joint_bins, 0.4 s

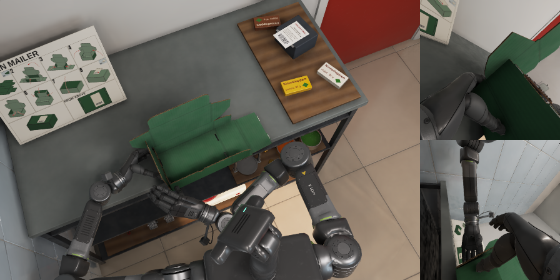R joints 89 -1 -106 120 -37 -69 57, 362 242 939, 84 51 -20, -26 69 68, 93, tips 13 -9 123, 21 99 126, 4 99 125, -13 100 122, -28 100 105. L joints 26 78 -22 109 149 -35 8, 480 245 924, -7 -97 -21, -100 6 4, 96, tips 14 13 123, 21 -105 124, 4 -107 125, -12 -107 122, -28 -103 103. Torso joints 170. Base. Camera -51 112 2191, 41 -3 -91, -17 -98 -4

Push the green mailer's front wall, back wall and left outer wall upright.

111 118 165 129 191 110 92 202 129 129 128 128 128 128 128 128 128 128 128 128 128 128 128 128 128 128 128 128 128 128 238 128 128 128 128 128 128 128 129 128 128 128 128 128 128 128 128 128 128 128
